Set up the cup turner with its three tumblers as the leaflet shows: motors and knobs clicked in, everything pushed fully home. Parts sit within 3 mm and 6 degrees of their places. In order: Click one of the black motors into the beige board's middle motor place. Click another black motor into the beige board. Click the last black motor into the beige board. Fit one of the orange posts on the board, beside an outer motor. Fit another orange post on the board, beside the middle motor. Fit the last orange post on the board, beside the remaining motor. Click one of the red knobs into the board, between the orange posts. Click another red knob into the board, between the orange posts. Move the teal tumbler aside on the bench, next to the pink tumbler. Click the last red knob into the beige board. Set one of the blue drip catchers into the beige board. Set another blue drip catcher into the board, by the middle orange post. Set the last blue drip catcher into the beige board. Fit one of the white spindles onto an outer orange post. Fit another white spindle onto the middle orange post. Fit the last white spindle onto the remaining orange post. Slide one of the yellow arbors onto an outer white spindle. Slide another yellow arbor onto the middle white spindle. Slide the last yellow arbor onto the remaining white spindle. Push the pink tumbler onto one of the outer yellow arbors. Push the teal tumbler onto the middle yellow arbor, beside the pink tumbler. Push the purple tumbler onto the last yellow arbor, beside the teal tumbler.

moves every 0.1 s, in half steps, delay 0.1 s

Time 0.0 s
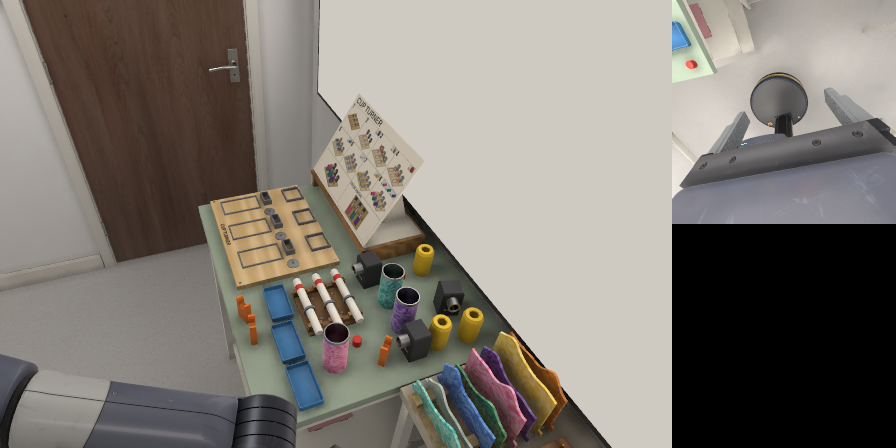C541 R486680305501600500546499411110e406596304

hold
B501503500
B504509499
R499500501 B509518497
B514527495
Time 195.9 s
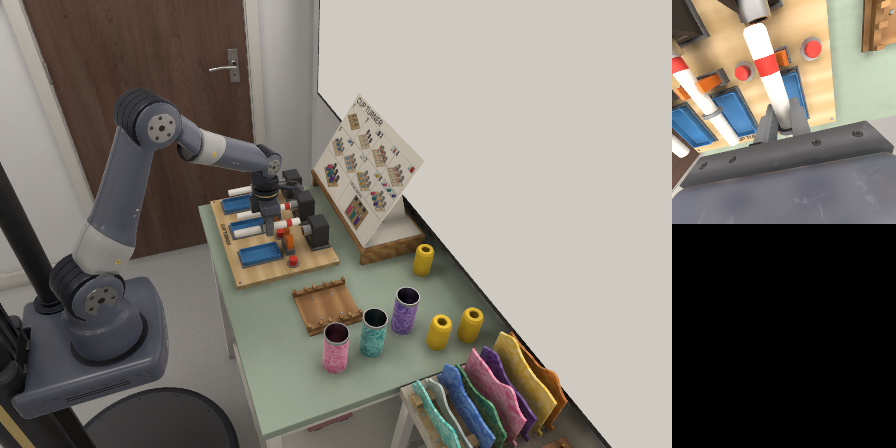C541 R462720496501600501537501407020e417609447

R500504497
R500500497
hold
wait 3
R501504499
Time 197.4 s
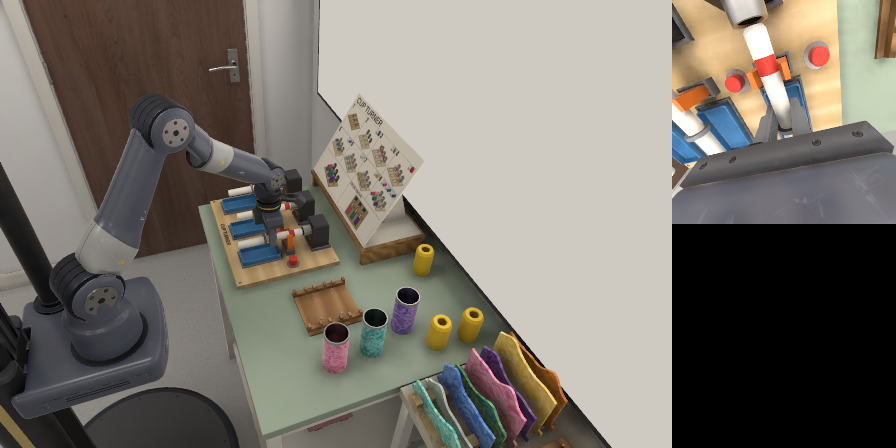C541 R465729497501600500537500407020e421614451

R526500508
R523500508
R519500506
R511500502
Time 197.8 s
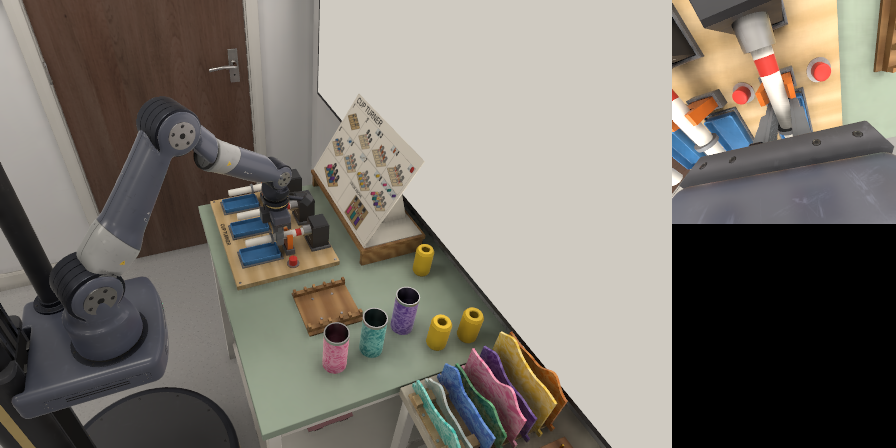C541 R470729498501600500537500407020e424616452

R507500501
hold
hold
R506500500500500500540
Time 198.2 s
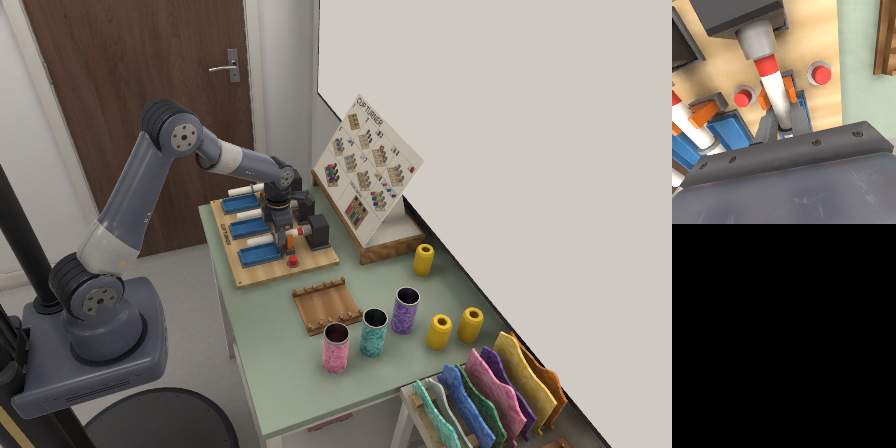C541 R470729499501600500537500407020e424616453

R506500500500500500540
R501500499500500500540
R499498499501500499540
R499498499501500499536
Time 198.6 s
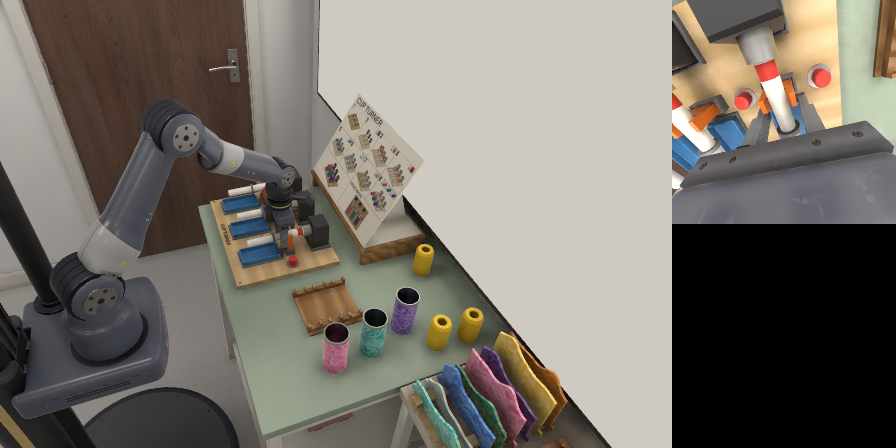C541 R471729499501600500537500407051e425617453

hold
hold
hold
hold
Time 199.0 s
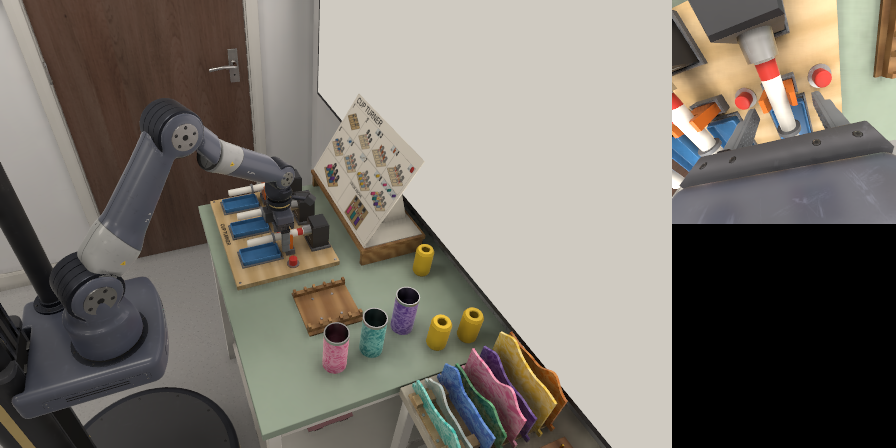C541 R471729499502600500537500407078e425616453

hold
R499488499
R499472499
R500454494
R501442487501500499500
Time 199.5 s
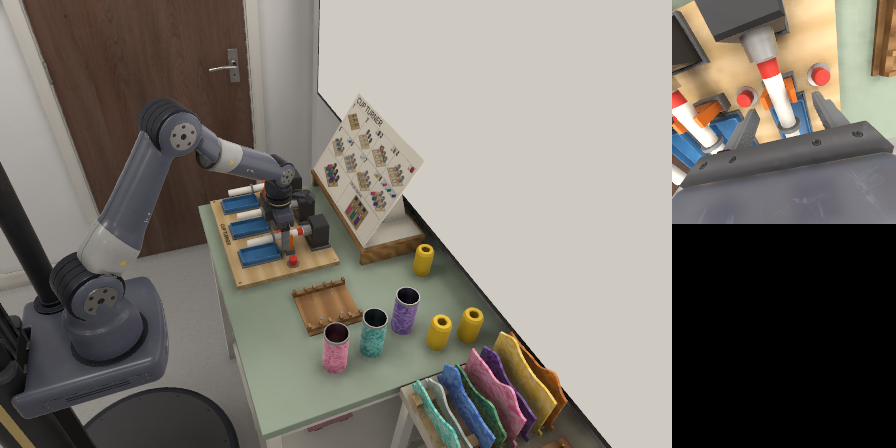C541 R471725499502600500537500407078e423614451

R505436477505500494500
R509440464508500491500
R512438451511500485500
R518432446512500484500
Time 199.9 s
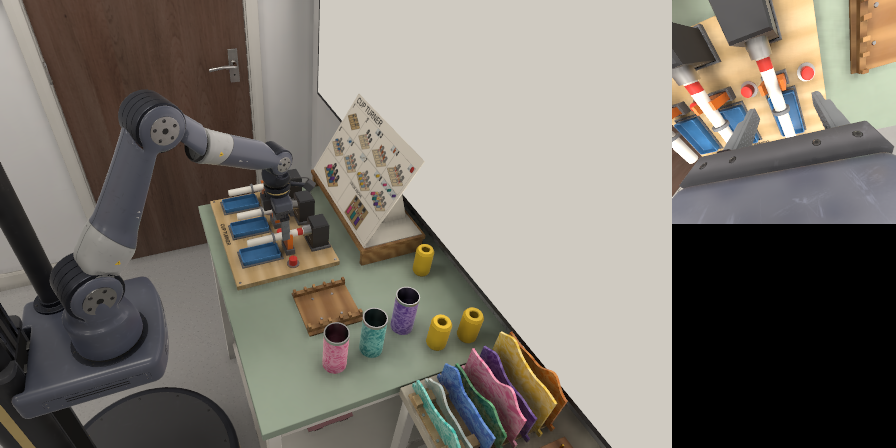C541 R472712493507600505537502407078e416606440

R529428445513500483500
R546434450513500480500
R564440458512500478500
R579448467512500478500
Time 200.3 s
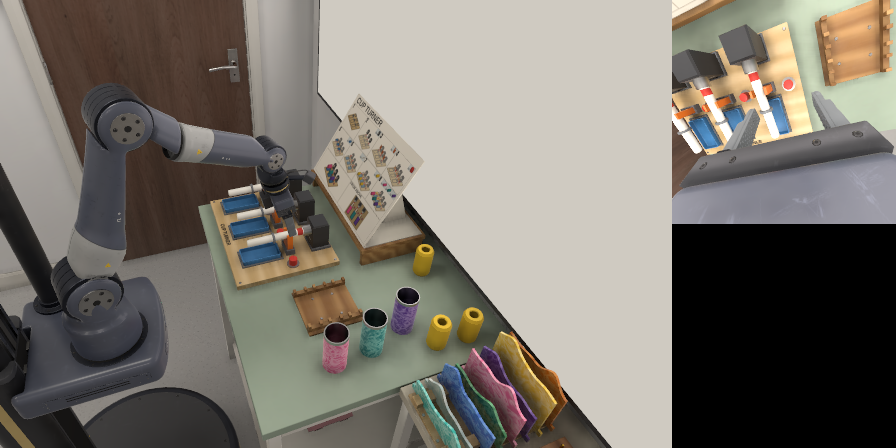C541 R480697482521596515538506408078e408599429

R590456477511502480500
R593464485508502480500
R597474492508500480500
R603480498506500481500
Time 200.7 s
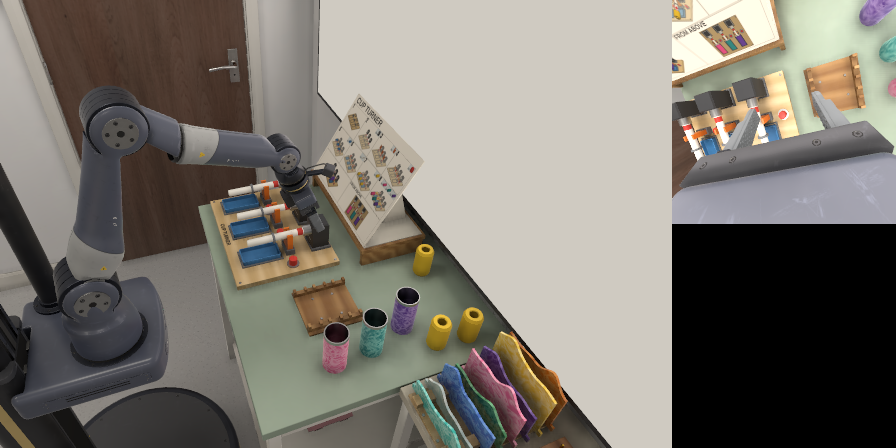C541 R500688478536591522539507408078e414601427

R605486505505502483500
R605488507505502483500
R606490509505502483500
R607494512505502483500
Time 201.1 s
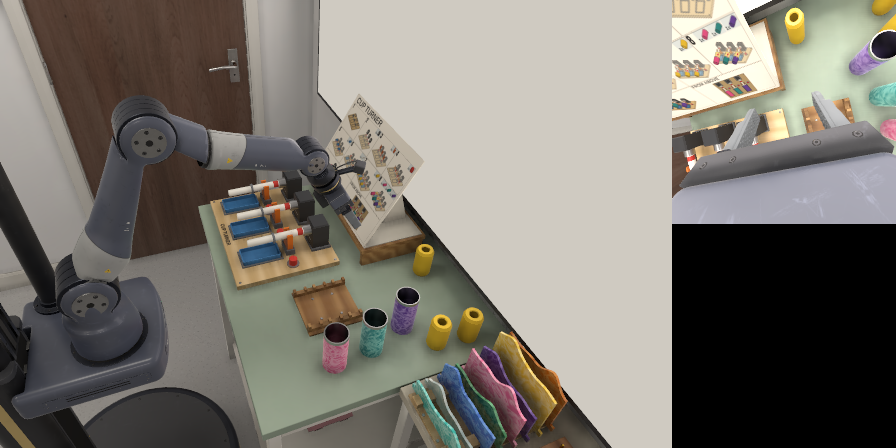C541 R523685479547585525539506408078e426608430

R602500516504500484500
R605502519502502486500
R604504520502502486500
R603504522502502486500
